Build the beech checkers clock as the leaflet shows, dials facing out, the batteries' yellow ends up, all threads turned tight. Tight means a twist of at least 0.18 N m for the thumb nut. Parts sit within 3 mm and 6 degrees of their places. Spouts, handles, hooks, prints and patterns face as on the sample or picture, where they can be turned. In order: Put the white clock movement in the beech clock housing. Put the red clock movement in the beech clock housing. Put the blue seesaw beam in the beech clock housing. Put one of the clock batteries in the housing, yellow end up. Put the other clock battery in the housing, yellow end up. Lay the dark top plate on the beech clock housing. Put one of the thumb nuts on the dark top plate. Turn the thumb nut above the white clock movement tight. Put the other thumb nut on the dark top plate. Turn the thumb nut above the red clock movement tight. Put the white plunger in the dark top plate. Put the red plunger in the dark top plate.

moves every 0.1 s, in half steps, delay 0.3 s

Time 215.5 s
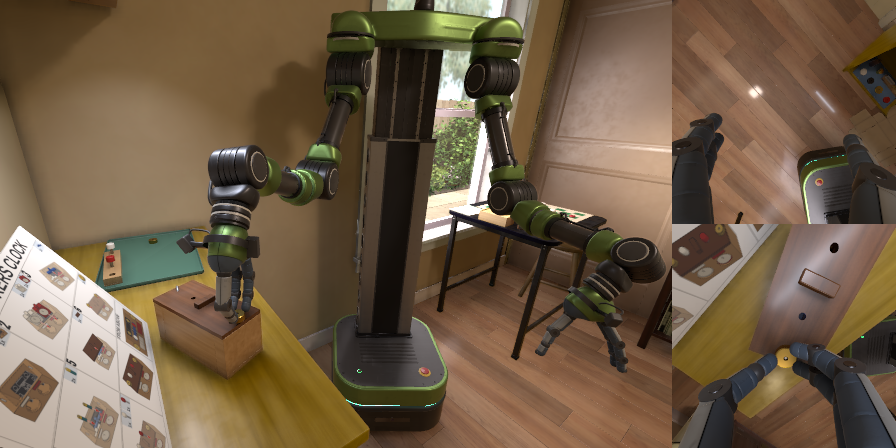C521 R458577366500600501510499600014t500484646i512515647m488515646e488542462 L635620389494597478403500524126t500575645i512426647m488426647e631555480

R499496503499368498500t500500499m500501500
R501496502499364498500m500501500
R500496500499364498500
R502496499497362499500
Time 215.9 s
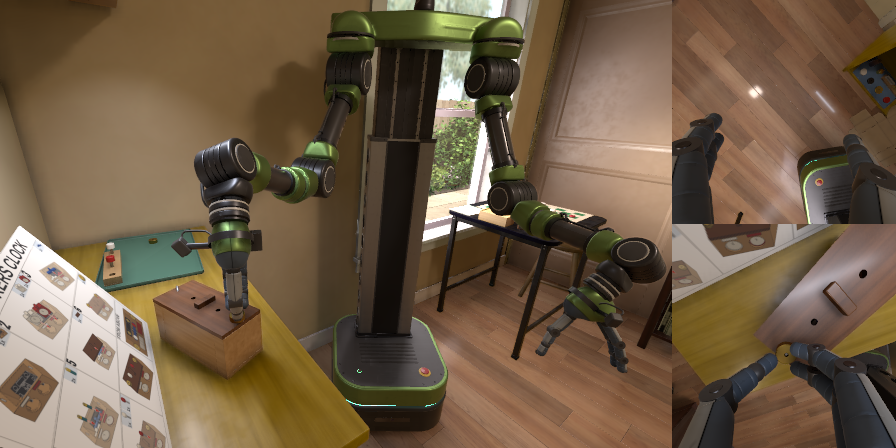C521 R459577366499600501453499588013t500484646i512515647m488514647e483538460 L635620389494597478403500524126t500575645i512426647m488426647e631556480

R503498501499370498500
R503506503499410498500
R504514505499462498500
R502514504500532500500
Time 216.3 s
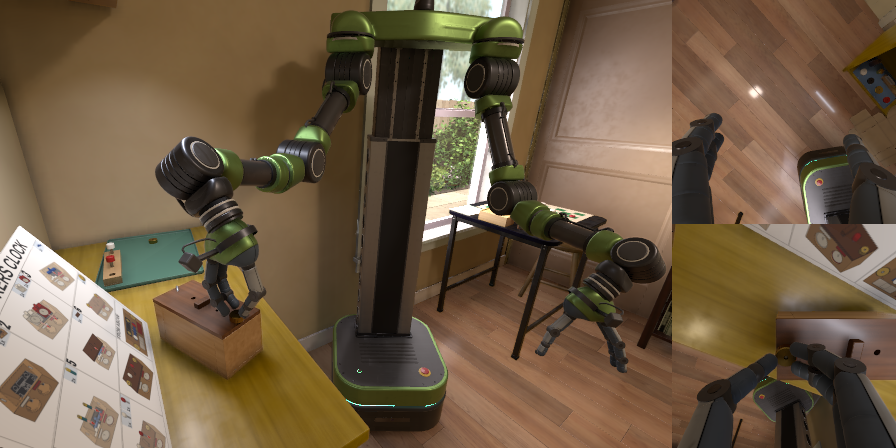C521 R458577366499600500403499525014t500484645i512515647m488515646e477524450 L635620389494597478403500524126t500575645i512426647m488426647e631556480

R501514502500586500500m500500501
R500508500500622500500
R501506502497636499500
R503504501497640499500t500500501
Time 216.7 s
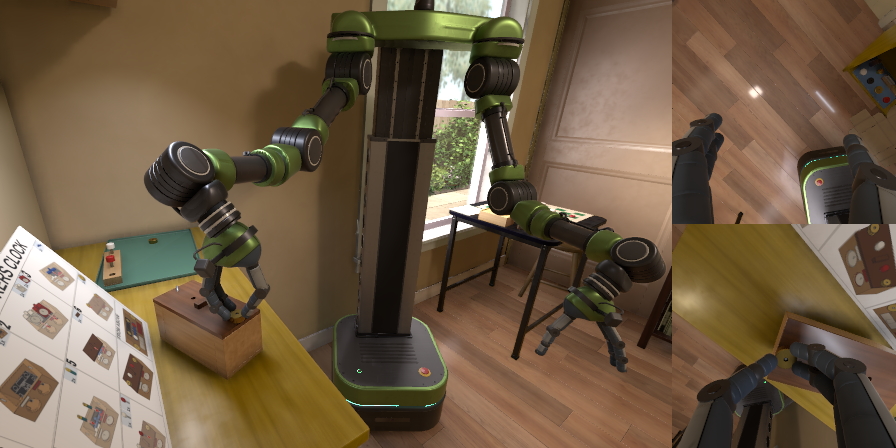C521 R458578366499600501407499536014t500484645i512515647m488516646e477524450 L635620389494597478403500524126t500575645i512426647m488426647e631556480

R503504501497640499500
R503504501497638499500m500498501
R503504501496630502500m500498500
R502504499496592502500t500501500
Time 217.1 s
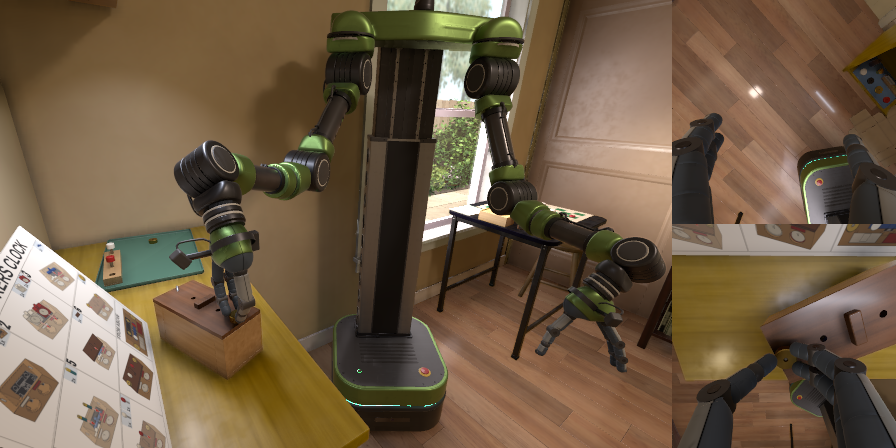C521 R458578366500600502454499589015t500484646i512515647m488516647e483538459 L635620389494597478403500524126t500575645i512426647m488426647e631555480

R504504498496550502500m500497500
hold
Ri500499499m500496499
hold
